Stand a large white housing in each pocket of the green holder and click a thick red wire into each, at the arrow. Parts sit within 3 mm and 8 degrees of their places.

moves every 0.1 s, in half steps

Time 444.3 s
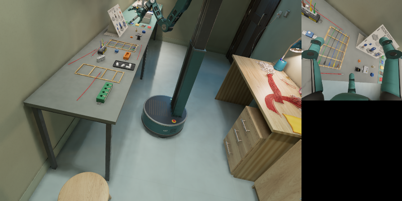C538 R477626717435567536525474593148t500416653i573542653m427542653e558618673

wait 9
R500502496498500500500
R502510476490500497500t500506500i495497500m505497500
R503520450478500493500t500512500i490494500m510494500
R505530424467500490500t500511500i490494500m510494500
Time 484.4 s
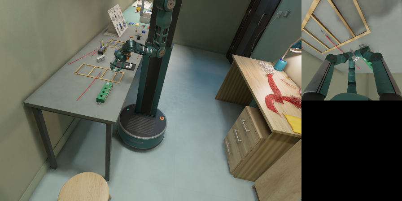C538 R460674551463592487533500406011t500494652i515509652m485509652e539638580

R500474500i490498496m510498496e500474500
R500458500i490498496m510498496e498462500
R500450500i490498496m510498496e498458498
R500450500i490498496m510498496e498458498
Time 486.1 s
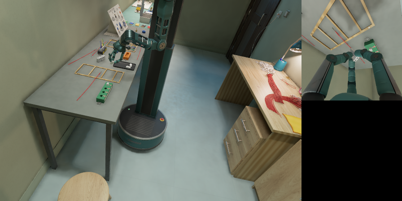C538 R456659556462592490524500403011t500494652i515509652m485509652e537623578

Ri490498496m510498496 B511499446
Ri490498496m510498496 B512499438
R500500500500502500500i490498496m510498496 B513499432
Ri490498496m510498496 B514499427
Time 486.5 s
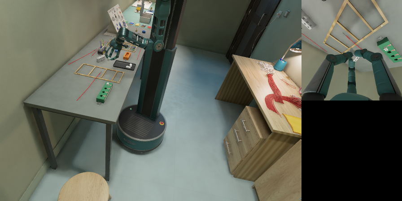C538 R448659567461592498504500400011t500494652i515509652m485509652e532623573

Ri490498496m510498496 B515499424
Ri490498496m510498496 B516499422
Ri490498496m510498496 B516499420
Ri490498496m510498496 B516499420
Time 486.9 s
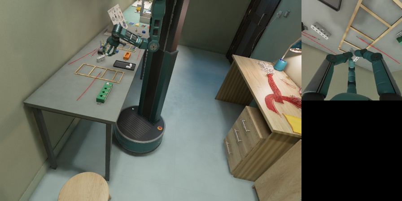C538 R442659582461592508481500402011t500494652i515509652m485509652e525623569

R500498502i490498496m510498496 B515499423
Ri490498496m510498496 B514499428
Ri490498496m510498496 B513499432
R500500500i490498496m510498496 B512499439
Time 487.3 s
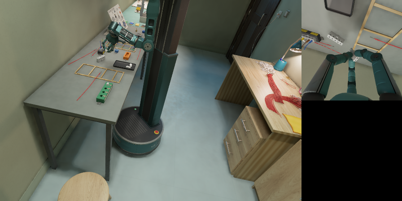C538 R440659596464592515462500407011t500494652i515509652m485509652e517623566

Ri490498496m510498496 B511499447
Ri490498496m510498496 B509499455
Ri490498496m510498496 B507500465
Ri490498496m510498496 B505500475
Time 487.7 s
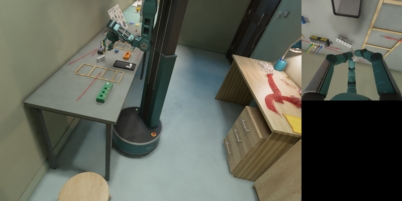C538 R439659606466592520449500414011t500494652i515509652m485509652e512623566

Ri490498496m510498496 B503500485
R500500498i490498496m510498496
Ri490498496m510498496
R500500500500498500500i490498496m510498496
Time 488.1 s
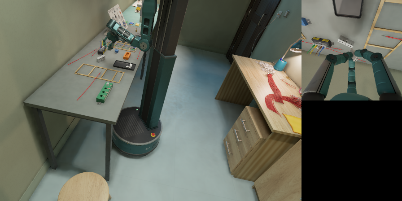C538 R439659608467592521447500415011t500494652i515509652m485509652e511623566

Ri490498496m510498496
Ri490498496m510498496
Ri490498496m510498496
Ri490498496m510498496
Ri490498496m510498496
Ri490498496m510498496
Ri490498496m510498496
R496500494500496500500i490498496m510498496
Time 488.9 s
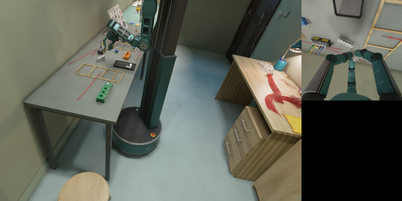C538 R439659607466592520448500414011t500494652i515509652m485509652e511623565

R488500475496484498500i490498496m510498496
R477500452492472495500i490498496m510498496
R468500430490458495500i490498496m510498496
R463502415488448493500i490498496m510498496
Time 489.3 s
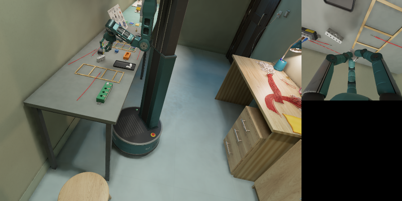C538 R434659595466594507471496404011t500494652i515509652m485509652e511623566

R466506410488444493500i490498496m510498496
R472508406489444491500i490498496m510498496
R480512405491446489500i490498496m510498496
R486516405491444489500i490498496m510498496
